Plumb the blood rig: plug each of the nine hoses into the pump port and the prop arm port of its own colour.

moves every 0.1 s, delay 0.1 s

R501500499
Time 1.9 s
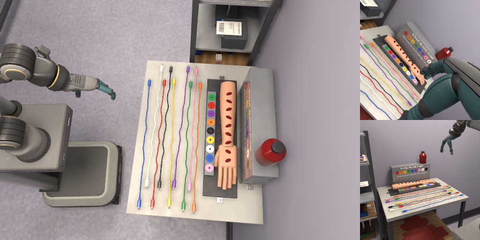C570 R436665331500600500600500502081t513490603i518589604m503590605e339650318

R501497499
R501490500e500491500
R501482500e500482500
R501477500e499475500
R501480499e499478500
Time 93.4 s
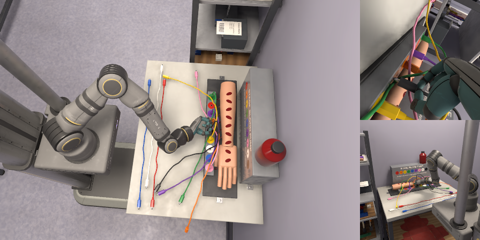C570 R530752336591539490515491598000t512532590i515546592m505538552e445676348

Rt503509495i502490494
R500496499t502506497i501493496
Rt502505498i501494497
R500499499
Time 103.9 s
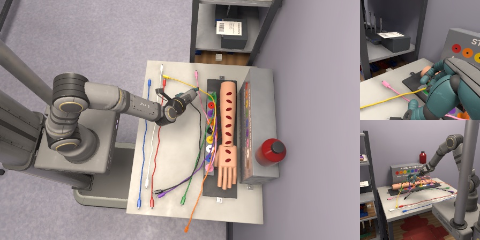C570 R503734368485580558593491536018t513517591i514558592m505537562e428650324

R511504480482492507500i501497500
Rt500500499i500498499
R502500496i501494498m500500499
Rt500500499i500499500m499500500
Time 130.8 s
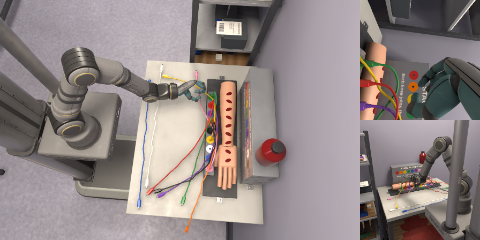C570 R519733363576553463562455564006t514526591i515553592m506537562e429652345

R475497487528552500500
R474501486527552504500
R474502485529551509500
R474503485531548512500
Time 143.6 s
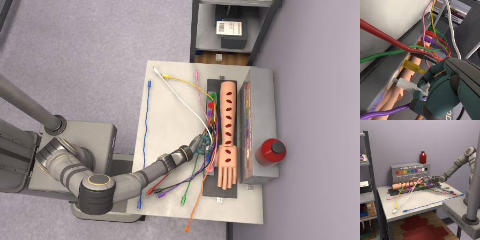C570 R529752316592538490514491599000t513531590i516546592m506538553e443675263

Rt502509495i501491494
Rt503510495i502490494
Rt503511494i501489493
hold
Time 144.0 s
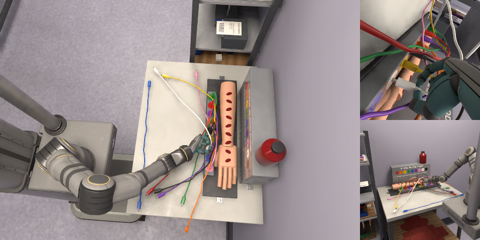C570 R529752316592538490514491599000t514531590i517546592m506538553e443675263

hold
hold
R500505497t504517490i502484489m500500501
R500508497t505524482i504478481
R500510496i505477480
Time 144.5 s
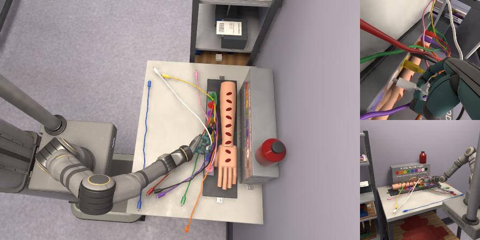C570 R529752316592538490514491599000t513532590i517546592m506538553e443675263

R500512496t506524482
R500514495m500500499
R500513495
R500513495
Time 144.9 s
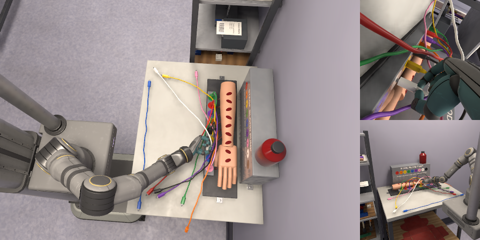C570 R530754316592538490514491599000t512533590i516546592m506538553e443677262

R500509497
R500507497
R500504499
R500502500
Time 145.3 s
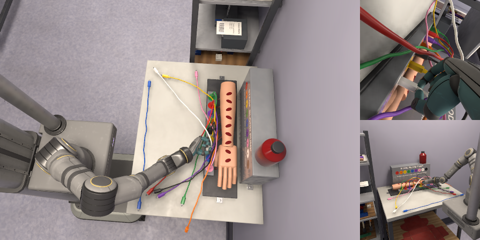C570 R530755315592538490514491599000t512534590i516546592m506538553e444677262

R500500500
R500499500
hold
hold
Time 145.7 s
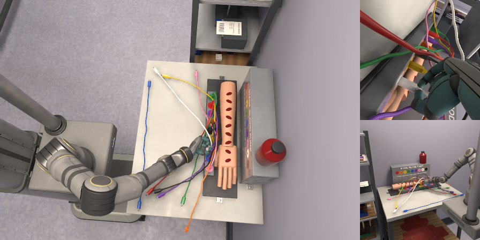C570 R530755315592539490515491599000t512533590i516546592m506538553e443677263

hold
Rt506521483i505478482m500500501
Rt504512492i503488491m500499504
Rt502498498i500501498m499501506
Rt502493500i499506500m499499508
Ri499507500
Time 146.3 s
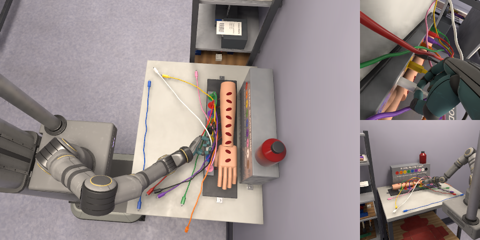C570 R530754315592539490515491599000t513531590i516547591m505538557e443676263

Rt501494501i499506500m500499503
Rt501498501i500502500m500500502
hold
R495498500t500501500
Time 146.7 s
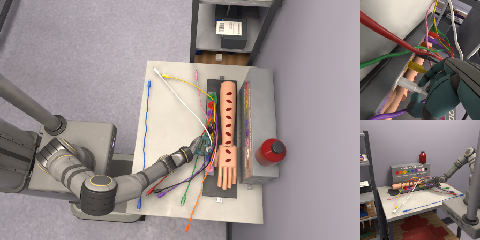C570 R530754315592539490514491599007t515526590i515553591m505537562e443676263

R486494501
R482484499497501504500
R485473493493503512500
R493461485487506522500
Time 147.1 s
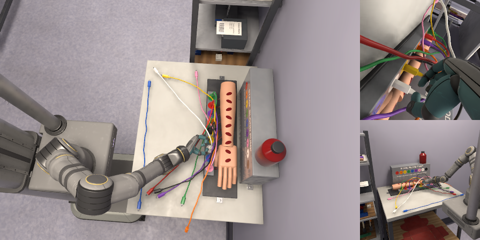C570 R526752316591540489515493599006t515527590i515553591m505537562e441673263

R500452477482508531500
R502450469478508537500e465468509
R498456458477504540500e480496484
R490466447477499542500e497515472
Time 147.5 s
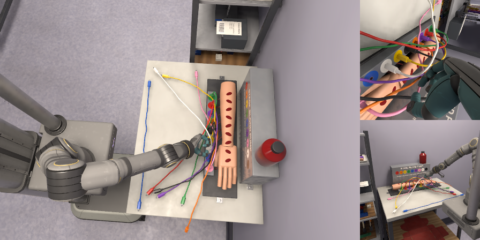C570 R524738308571565473520519596006t515527590i515553591m505537562e429657270

R477479439479489542500
R464490438482479541500
R451499441486469537500
R442503445491463534500
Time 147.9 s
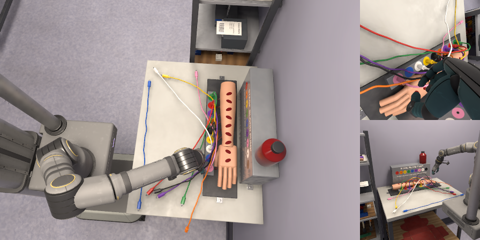C570 R516731289541582461493545589006t515527590i515553591m505537562e428662261

R434505456497460531500
R428507466501458530500
R425508478504459530500
R424509486505460531500
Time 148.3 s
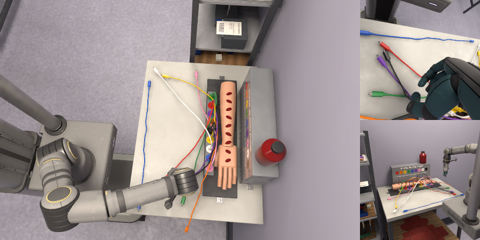C570 R494733275526593472441538572006t515527590i515553591m505537562e425666254

R432509493504465529500
R442509498503472525500
R462506500502482517500
R480504501501490510500
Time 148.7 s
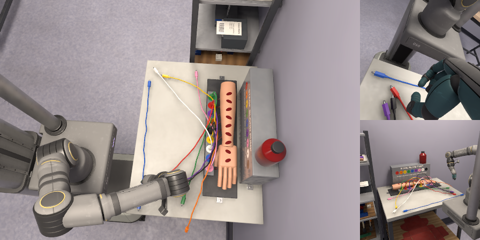C570 R471735273505598482411512544006t515527590i515553591m505537562e421666252

hold
hold
hold
hold
